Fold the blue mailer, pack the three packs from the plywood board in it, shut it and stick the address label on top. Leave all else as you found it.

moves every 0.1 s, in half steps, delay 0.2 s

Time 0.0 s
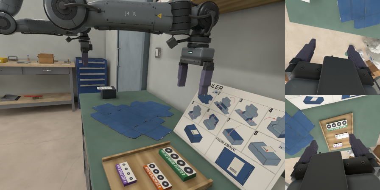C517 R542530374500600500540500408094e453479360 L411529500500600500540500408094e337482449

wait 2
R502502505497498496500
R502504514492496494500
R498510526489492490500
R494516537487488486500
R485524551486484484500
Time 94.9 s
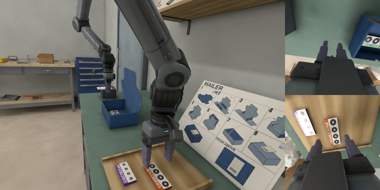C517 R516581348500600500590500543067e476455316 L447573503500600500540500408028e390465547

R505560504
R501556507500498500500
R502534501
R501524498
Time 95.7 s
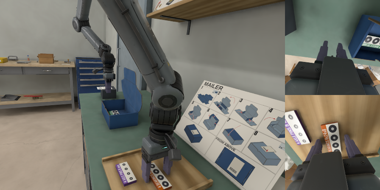C517 R516594349500600500589500545067e477464324 L447573503500600500540500408028e390465547

R500500500500500500463
hold
hold
hold
hold
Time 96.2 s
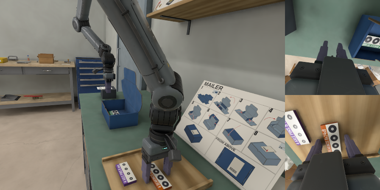C517 R517595349500600500589500545067e477464325 L447573503500600500540500408028e390465547

hold
hold
hold
hold
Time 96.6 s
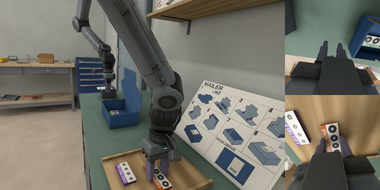C517 R517595349500600500589500545041e477464325 L447573503500600500540500408028e390465547

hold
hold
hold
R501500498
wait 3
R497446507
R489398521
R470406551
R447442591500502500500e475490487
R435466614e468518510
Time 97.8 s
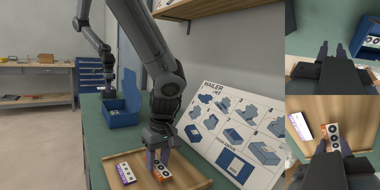C517 R516587350500600500589500545041e476457318 L447573503500600500539500408028e390465547

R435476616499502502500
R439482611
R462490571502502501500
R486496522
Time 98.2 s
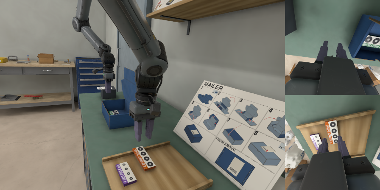C517 R505575369500600500590500544030e470459318 L447573503500600500540500408028e390465547

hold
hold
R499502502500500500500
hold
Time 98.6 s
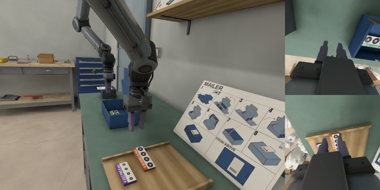C517 R499573381500600500590500543030e468462321 L447573503500600499540499408028e390465547

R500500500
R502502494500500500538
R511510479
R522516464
